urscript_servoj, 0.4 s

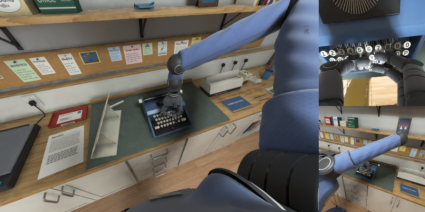R joints 121 47 -133 132 -62 3 -93, 567 -275 100, 0 0 -100, -17 -99 0, 6, tips 0 -16 158, 15 14 160, -15 11 159. Torso joints 665. Base. Head -20 45. Camera 132 -34 683, 66 -24 -71, -34 -94 0
servoj([2.1130, 0.8178, -2.3233, 2.2981, -1.0873, 0.0534, -1.6149])
rq_move(244)
set_thumb([0.000, -0.016, 0.158])
set_index([0.015, 0.014, 0.160])
set_middle([-0.015, 0.011, 0.159])
set_torso([0.665])
set_base([0.000, 0.000, 0.0000])
set_head([-0.3482, 0.7846])

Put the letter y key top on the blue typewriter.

servoj([2.0846, 0.8310, -2.2960, 2.2948, -1.1075, 0.0420, -1.6209])
rq_move(255)
set_thumb([0.000, -0.014, 0.157])
set_index([0.015, 0.010, 0.158])
set_middle([-0.015, 0.012, 0.159])
set_base([0.000, 0.000, -0.0003])
set_head([-0.3467, 0.7843])
